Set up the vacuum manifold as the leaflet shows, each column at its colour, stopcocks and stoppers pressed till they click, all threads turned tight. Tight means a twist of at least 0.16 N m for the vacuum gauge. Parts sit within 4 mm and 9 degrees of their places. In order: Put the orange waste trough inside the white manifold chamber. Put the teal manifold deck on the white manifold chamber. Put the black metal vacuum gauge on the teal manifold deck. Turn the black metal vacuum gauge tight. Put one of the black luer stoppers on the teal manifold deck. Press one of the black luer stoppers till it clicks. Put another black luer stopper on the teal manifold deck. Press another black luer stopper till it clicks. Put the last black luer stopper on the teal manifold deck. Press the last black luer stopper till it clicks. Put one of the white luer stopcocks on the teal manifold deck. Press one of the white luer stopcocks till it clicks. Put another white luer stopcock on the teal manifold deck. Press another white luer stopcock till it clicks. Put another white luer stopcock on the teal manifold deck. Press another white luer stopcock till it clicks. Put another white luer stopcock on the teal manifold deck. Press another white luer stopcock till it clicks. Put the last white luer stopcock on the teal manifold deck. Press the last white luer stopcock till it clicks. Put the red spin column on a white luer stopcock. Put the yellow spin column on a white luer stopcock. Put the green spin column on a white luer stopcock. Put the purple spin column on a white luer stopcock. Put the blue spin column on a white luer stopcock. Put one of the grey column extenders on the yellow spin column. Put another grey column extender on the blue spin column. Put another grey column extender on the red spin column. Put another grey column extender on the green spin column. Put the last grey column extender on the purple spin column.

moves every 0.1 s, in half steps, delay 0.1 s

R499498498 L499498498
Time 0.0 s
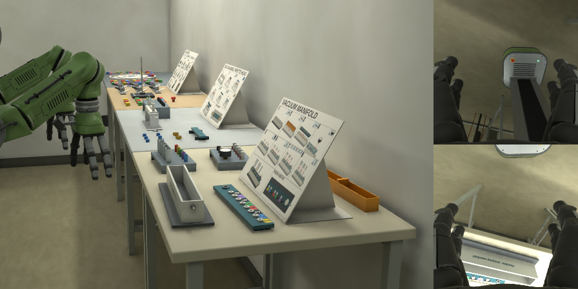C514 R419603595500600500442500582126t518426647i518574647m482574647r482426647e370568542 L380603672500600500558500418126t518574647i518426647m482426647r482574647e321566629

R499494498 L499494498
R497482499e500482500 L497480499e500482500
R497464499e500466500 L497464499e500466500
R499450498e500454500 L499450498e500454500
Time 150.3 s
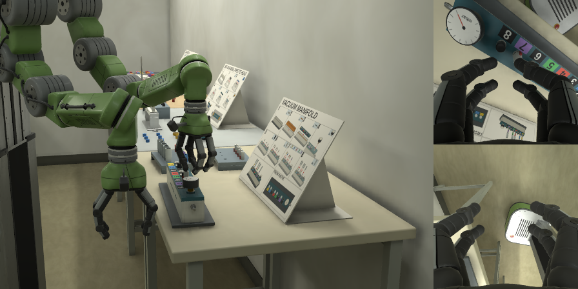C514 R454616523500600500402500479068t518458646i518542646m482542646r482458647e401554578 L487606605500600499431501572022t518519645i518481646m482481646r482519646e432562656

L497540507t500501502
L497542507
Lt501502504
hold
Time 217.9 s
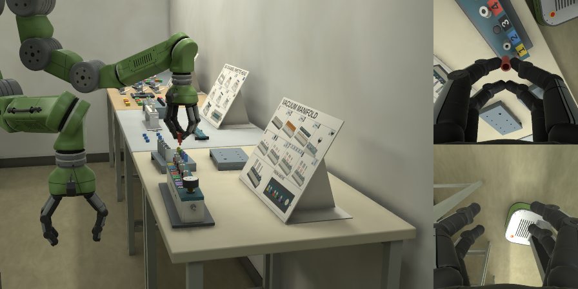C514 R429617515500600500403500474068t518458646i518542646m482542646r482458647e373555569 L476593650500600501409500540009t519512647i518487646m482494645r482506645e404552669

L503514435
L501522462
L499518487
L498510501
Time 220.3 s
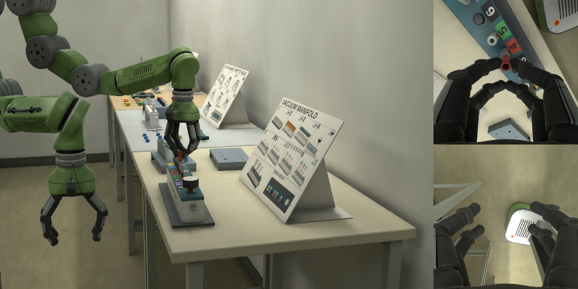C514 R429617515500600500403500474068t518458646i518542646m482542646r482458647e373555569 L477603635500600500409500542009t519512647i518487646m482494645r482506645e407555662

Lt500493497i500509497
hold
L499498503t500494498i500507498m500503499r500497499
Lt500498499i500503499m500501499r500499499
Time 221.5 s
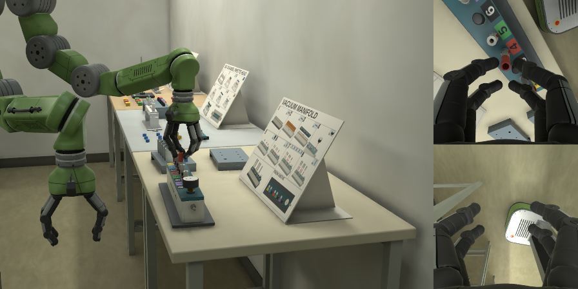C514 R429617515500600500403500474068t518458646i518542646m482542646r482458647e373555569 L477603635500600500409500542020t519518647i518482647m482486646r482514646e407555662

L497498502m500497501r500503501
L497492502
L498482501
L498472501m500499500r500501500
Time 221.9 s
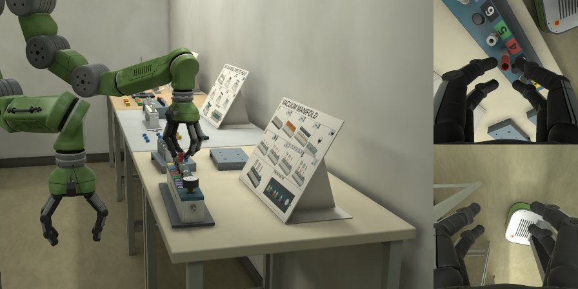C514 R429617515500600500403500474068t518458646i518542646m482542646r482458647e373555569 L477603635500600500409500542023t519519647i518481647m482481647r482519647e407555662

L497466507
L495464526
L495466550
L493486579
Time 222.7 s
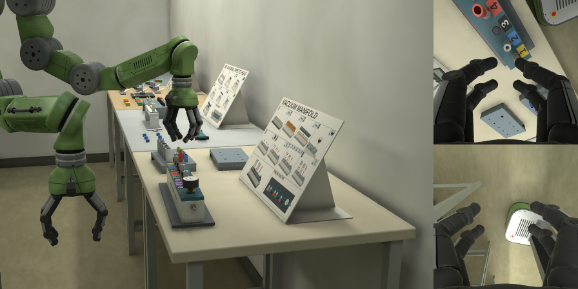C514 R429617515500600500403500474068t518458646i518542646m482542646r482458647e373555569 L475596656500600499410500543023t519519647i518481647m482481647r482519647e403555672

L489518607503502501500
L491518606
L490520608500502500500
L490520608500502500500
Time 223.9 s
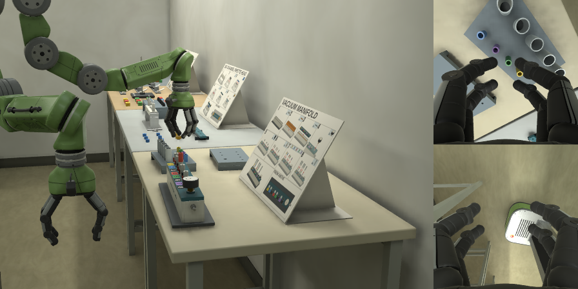C514 R429617516500600500403500474068t518458646i518542646m482542646r482458647e373555569 L469609725500600499412500547023t519519647i518481647m482481647r482519647e398557697

L495536550
L495530524
L496520505
L496510498
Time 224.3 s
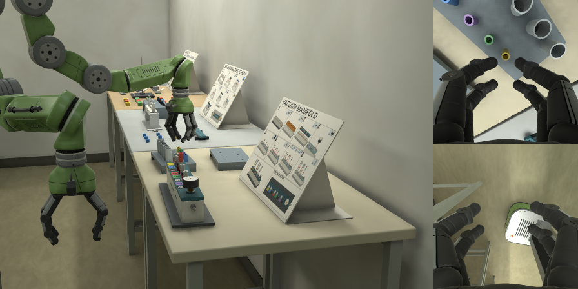C514 R429617516500600500403500474068t518458646i518542646m482542646r482458647e373555569 L468616737500600499412500547023t519519647i518481647m482481647r482519647e400558702

L498502497
L499498498500502500500
hold
hold
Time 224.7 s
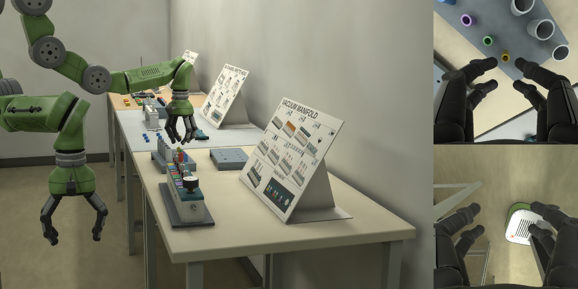C514 R429617516500600500403500474068t518458646i518542646m482542646r482458647e373555569 L468617737500600500412500548023t519519647i518481647m482481647r482519647e399558702

hold
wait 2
L498498497
hold
hold
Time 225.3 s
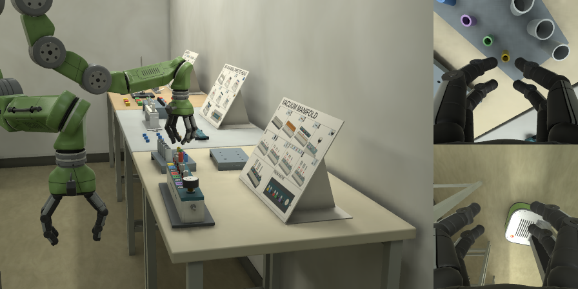C514 R429617516500600500403500474068t518458646i518542646m482542646r482458647e373555569 L468617737500600500412500548023t519519647i518481647m482481647r482519647e399558702

hold
L498510501
L498520501
L498526501
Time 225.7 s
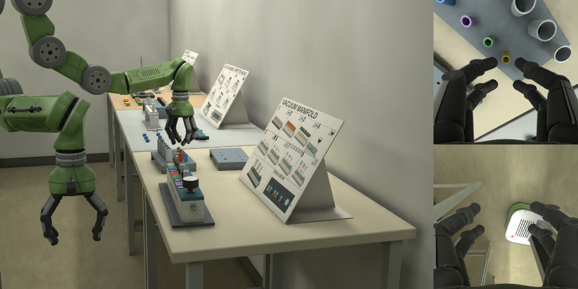C514 R429617516500600500403500474068t518458646i518542646m482542646r482458647e373555569 L468619737500600500412500548023t519519647i518481647m482481647r482519647e399559702

L497524499
L497518499
L498512501
hold
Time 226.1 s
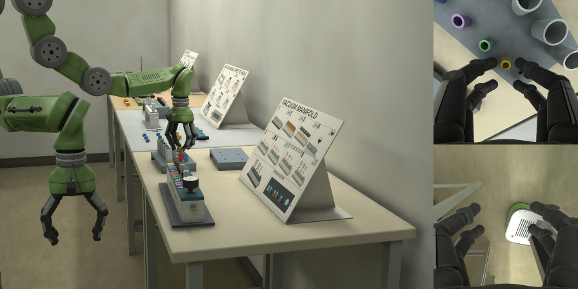C514 R429617516500600500403500474068t518458646i518542646m482542646r482458647e373555569 L468624737500600500412500548023t519519647i518481647m482481647r482519647e399560702

L497502499
hold
hold
Lt500496500i500503500m500503500r500497500
Lt500494500i500505500m500505500r500495500
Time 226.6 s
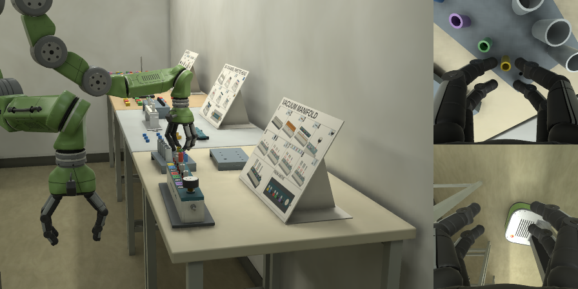C514 R429617516500600500403500474068t518458646i518542646m482542646r482458647e373555569 L468625737500600500412500548023t519519647i518481647m482481647r482519647e399560702

Li500505500m500505500r500495500
Lt500494500i500505500m500505500r500495500
Li500505500m500505500r500495500
Lt500497499i500504499m500504499r500496499
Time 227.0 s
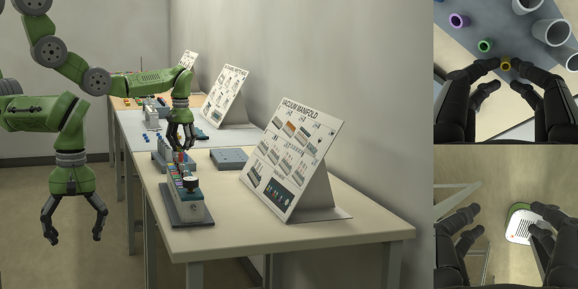C514 R429617516500600500403500474068t518458646i518542646m482542646r482458647e373555569 L468624737500600500412500548011t519513647i518486647m482486647r482514647e399560702

Lt500495497i500509496m500507497r500493497
Lt500494496i500510495m500507496r500493496
L499496498t500492497i500511496m500507497r500493497
L499492498i500510497
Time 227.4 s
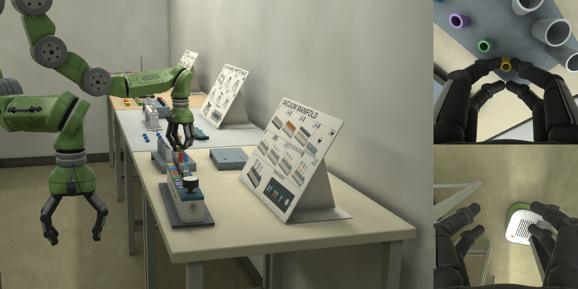C514 R429617516500600500403500474068t518458646i518542646m482542646r482458647e373555569 L468624737500600500412500548009t519512646i518487646m482493644r482507644e399560702

L498486501
L498476501i500510496
L499466498
L499452487
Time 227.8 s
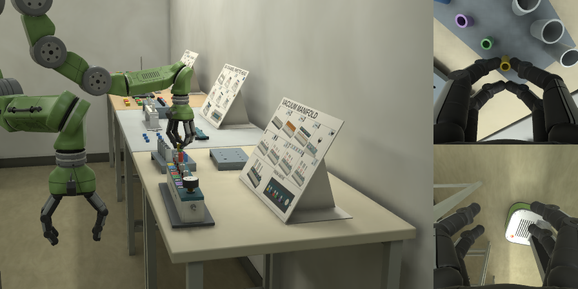C514 R429617516500600500403500474068t518458646i518542646m482542646r482458647e373555569 L468621737500600500412500548009t519511647i518487647m482493644r482507644e399559702

L498442469
L501442439
L502450413
L502460398
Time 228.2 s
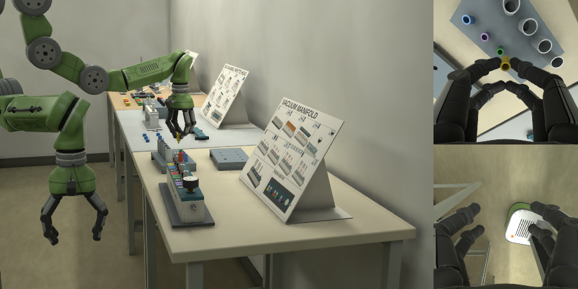C514 R429617516500600500403500474068t518458646i518542646m482542646r482458647e373555569 L469609727501600500412500548009t519512647i518487647m482493644r482507644e398558699

L504468393
L504470390
L504472393
L504472393
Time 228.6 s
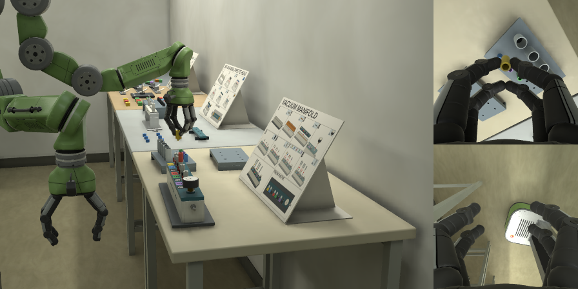C514 R429617516500600500403500474068t518458646i518542646m482542646r482458647e373555569 L470602704500600500412500548009t519512647i518487647m482493644r482507644e396558690

L504470393
L504470393
L502472394
L503472396
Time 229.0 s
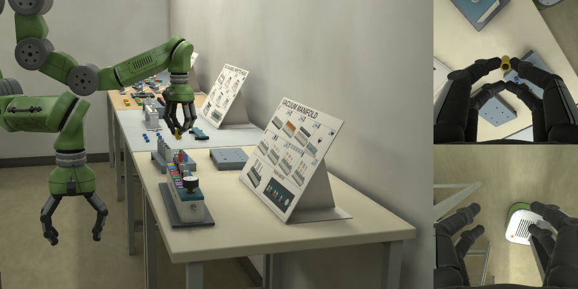C514 R429617516500600500403500474068t518458646i518542646m482542646r482458647e373555569 L472596681500600500412500548009t519512647i518487647m482493644r482507644e397556682

L503476400
L503494419
L499514444
L500518472
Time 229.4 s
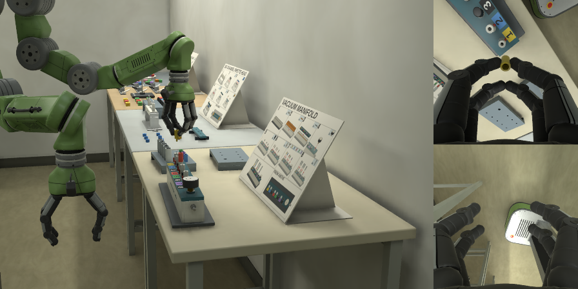C514 R429617515500600500403500474068t518458646i518542646m482542646r482458647e373555569 L473593661500600500412500548009t519512647i518487647m482493644r482507644e400554674

L499512494
L497508502
hold
hold
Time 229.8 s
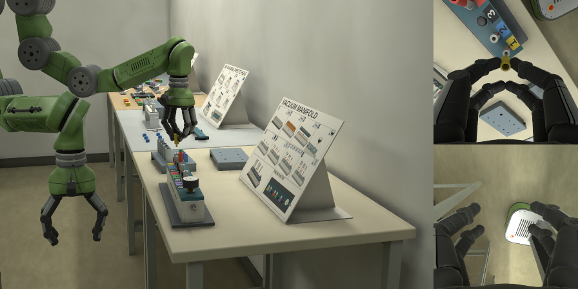C514 R429617515500600500403500474068t518458646i518542646m482542646r482458647e373555569 L473596659500600500412500548009t519512647i518487647m482493644r482507644e400556673

L498500501
hold
hold
hold
hold
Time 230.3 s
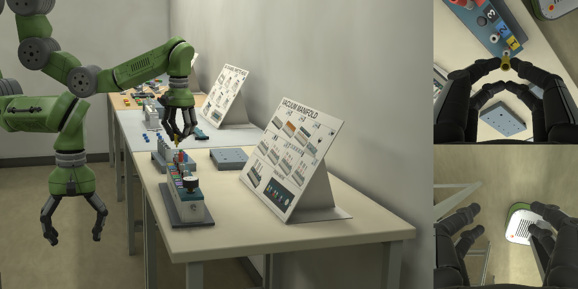C514 R429617515500600500403500474068t518458646i518542646m482542646r482458647e373555569 L473597659500600500412500548009t519512647i518487647m482493644r482507644e400557673

L498498504
hold
hold
L497500502
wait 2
L497508502
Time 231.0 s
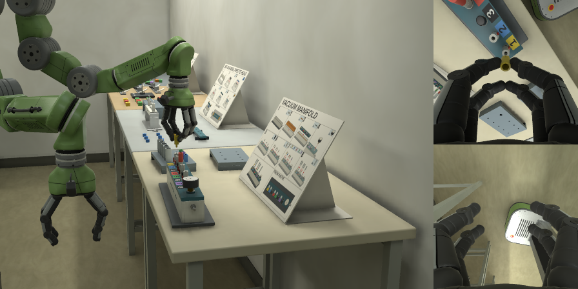C514 R429617515500600500403500474068t518458646i518542646m482542646r482458647e373555569 L473597659500600500412500548009t519512647i518487647m482493644r482507644e400557673

L496516500
L497518502
L498516501
L498514501
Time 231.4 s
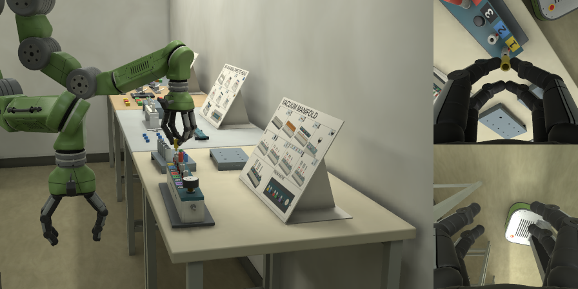C514 R429617515500600500403500474068t518458646i518542646m482542646r482458647e373555569 L472600659500600500412500548009t519512647i518487647m482493644r482507644e400558673

L498510501
L497510502
L497510502
L499508503
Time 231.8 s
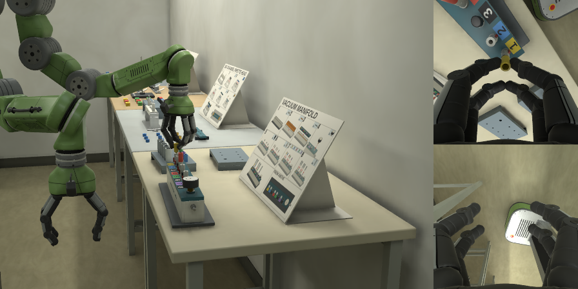C514 R429617515500600500403500474068t518458646i518542646m482542646r482458647e373555569 L472603659500600500412500548009t519512647i518487647m482493644r482507644e399560673

hold
hold
L497498502
Lt500495498i500508497m500502499r500498499
Lt500498499i500503499m500501500r500499500
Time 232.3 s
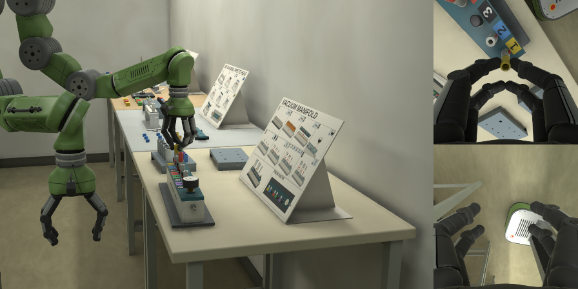C514 R429617515500600500403500474068t518458646i518542646m482542646r482458647e373555569 L473604659500600500412500548009t519512647i518487647m482493644r482507644e399560673

Lt500501500i500499500m500499500r500501500
Lt500501500i500499500
Lt500502500i500498500m500498500r500502500
Lt500502500i500498500m500497500r500503500
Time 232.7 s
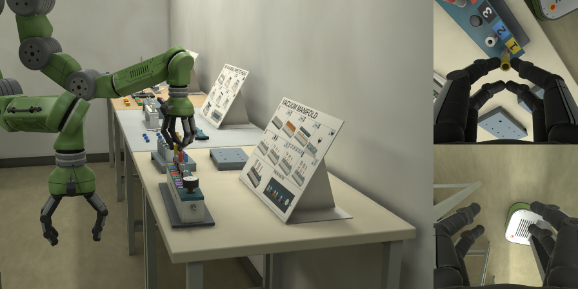C514 R429617515500600500403500474068t518458646i518542646m482542646r482458647e373555569 L472604659500600500412500548012t519513647i518485647m482492644r482508644e399560673

Lt500506500i500495500m500493501r500507501
Lm500492502r500508502
Lm500492502r500508502
Lm500494501r500506501
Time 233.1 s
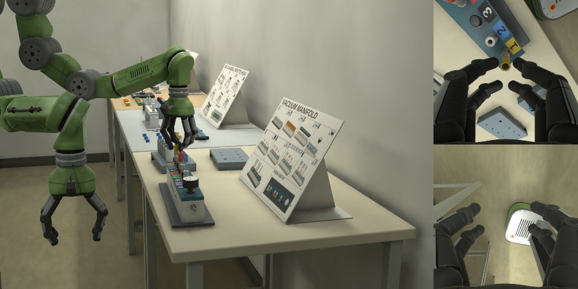C514 R429617515500600500403500474068t518458646i518542646m482542646r482458647e373555569 L472604659500600500412500548020t519518647i518482647m482487645r482513645e399560673

L498498501
L498492501
L498482501
L497472502
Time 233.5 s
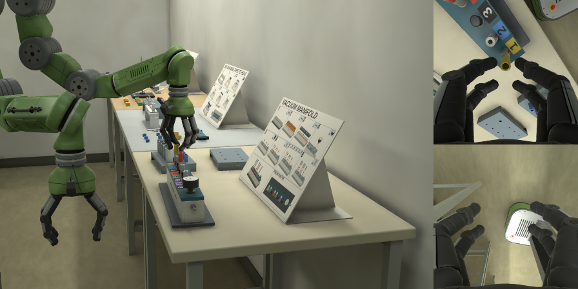C514 R429617515500600500403500474068t518458646i518542646m482542646r482458647e373555569 L473603659500600500412500548023t519519647i518480647m482481646r482519646e399560673

L496466505
L497462523
L498468543
Re502502499 L498490567e495484524
